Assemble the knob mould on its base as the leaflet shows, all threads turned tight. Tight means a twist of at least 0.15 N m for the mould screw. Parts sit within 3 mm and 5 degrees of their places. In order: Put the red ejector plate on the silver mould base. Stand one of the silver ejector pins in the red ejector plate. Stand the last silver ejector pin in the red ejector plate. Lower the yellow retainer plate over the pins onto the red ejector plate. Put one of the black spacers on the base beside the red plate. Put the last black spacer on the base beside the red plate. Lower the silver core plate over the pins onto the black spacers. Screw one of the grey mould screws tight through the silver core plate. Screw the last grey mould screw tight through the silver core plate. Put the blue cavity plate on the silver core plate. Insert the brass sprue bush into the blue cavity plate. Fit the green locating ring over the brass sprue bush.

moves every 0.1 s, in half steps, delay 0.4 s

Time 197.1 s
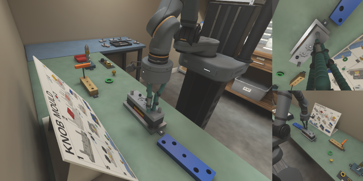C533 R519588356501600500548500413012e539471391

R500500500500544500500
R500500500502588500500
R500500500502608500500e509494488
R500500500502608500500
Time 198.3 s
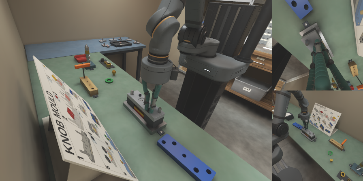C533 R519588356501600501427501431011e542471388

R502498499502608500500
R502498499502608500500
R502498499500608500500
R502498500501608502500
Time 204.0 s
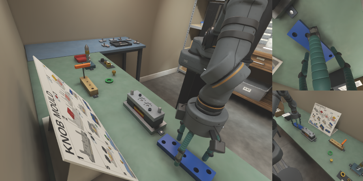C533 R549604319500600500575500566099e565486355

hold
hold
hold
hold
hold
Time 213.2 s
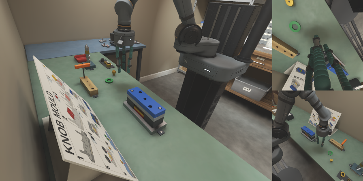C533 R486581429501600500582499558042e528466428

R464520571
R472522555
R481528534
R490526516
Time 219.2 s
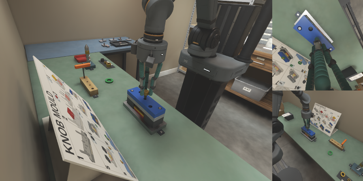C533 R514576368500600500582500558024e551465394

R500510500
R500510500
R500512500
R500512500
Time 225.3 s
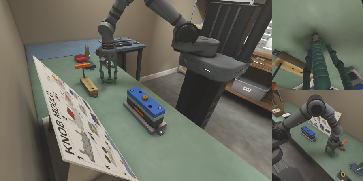C533 R465606440500600500582500557066e502488436

hold
hold
hold
hold
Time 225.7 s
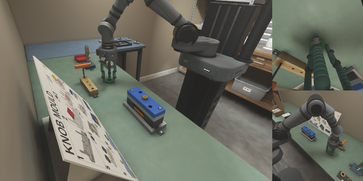C533 R465606440500600500582500557048e502487436

hold
hold
R500474500
R500446500
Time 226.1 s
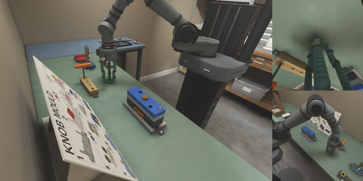C533 R465606440500600500582500557047e502487436

R506422493
R513414483
R527424459
R542442438
R552462422
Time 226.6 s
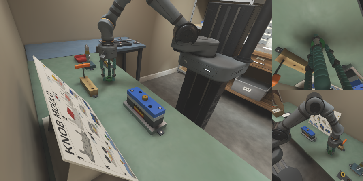C533 R464601440500600500582500557046e505484436

R558476416
R559484414
R559488414
R559488414
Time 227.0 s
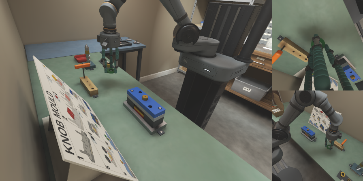C533 R470585432499600500582501558046e516474430

R558488416
R558488416
R558488416
R559488414
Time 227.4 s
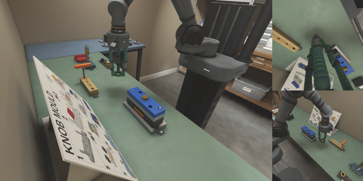C533 R482581414500600500582500557046e527468419

R558488416500500500500
R558490418
R553490420
R546490431
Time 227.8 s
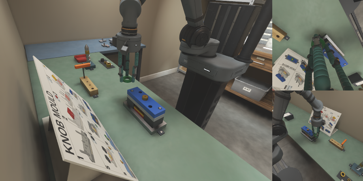C533 R495578396500600500582500557046e538465409

R539494442
R529506460
R517516475
R507514489
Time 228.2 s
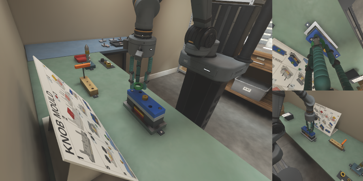C533 R507576378499600500582500557046e547464399

hold
hold
hold
hold
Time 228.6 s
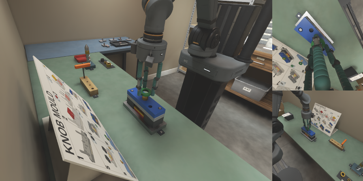C533 R514577369500600500582500557046e551465394

R500504500
R500508500
R500510498
R500510500
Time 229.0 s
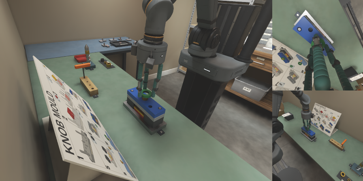C533 R514577368500600500582500557046e551465394

R500510500
R500508500
R500508500
R500508500
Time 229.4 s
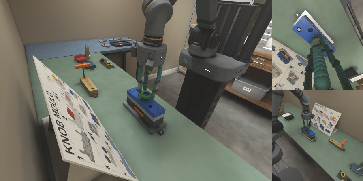C533 R514579368500600500582500557046e550465393

R500510500
R500510500
R500508500
R500508500
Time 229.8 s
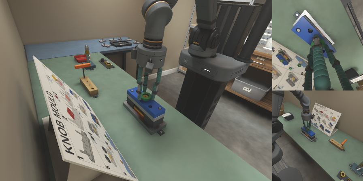C533 R514581368500600500582500557046e549466393

hold
R500500500
hold
hold
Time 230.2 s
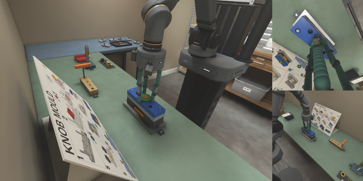C533 R514583368500600500582500557046e548467392

hold
hold
hold
R500500500500500500511
hold
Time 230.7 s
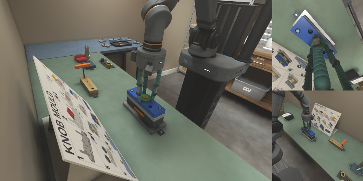C533 R514583368500600500582500557046e548467392

hold
hold
R500500500502500500532
R500484500
R500460500
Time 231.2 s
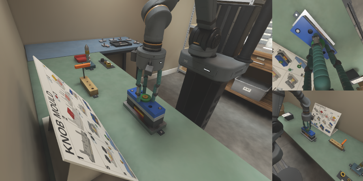C533 R514583368500600500582500557057e548467392

R500440500
R500430500
R500430500
R500434500
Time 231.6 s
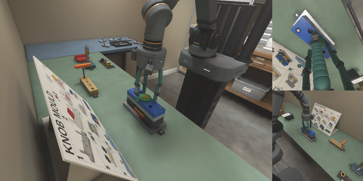C533 R514580368500600501582500557072e549466392

R500446500
R500456500500500498500
R500474500
R498490500
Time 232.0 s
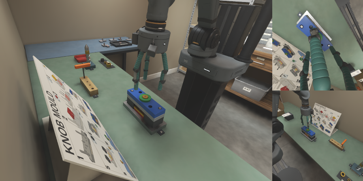C533 R514566368499600501582500557090e555462397

hold
hold
hold
hold
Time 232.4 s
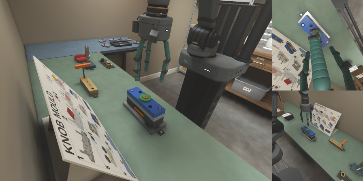C533 R514558368500600501582500557090e558461400

hold
hold
hold
hold
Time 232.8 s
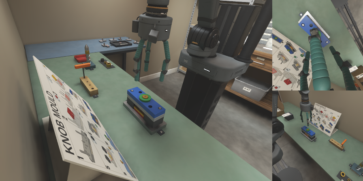C533 R514558368500600501582500557090e558461400

hold
hold
hold
hold
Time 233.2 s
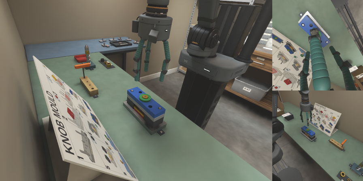C533 R514558368500600501582500557090e558461400

done
